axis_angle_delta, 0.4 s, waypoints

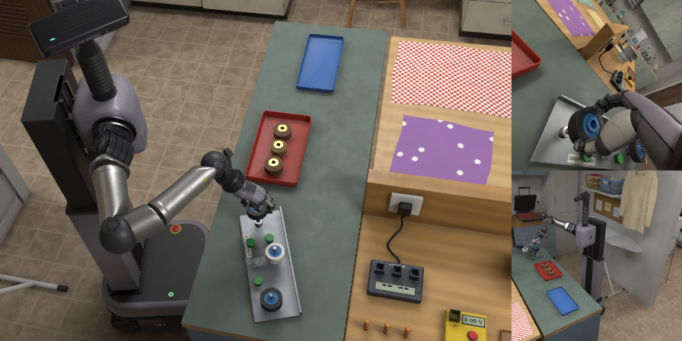R 452 -258 1006, 0 0 -100, 95 -30 0, 51, tips 13 6 105, 20 70 106, 5 71 105, -9 36 48. Base. Camera 528 -1162 2381, -5 60 -80, 100 -1 -7

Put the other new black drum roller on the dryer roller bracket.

position: 0.0 0.1 -3.2; rotation: 0.15 -0.88 0.45 0.1; gripper: 3.6; thumb: -0.1 1.5 -0.1; index: -0.1 -0.6 0.0; middle: 0.0 -0.8 -0.2; ring: 0.0 0.0 -0.1
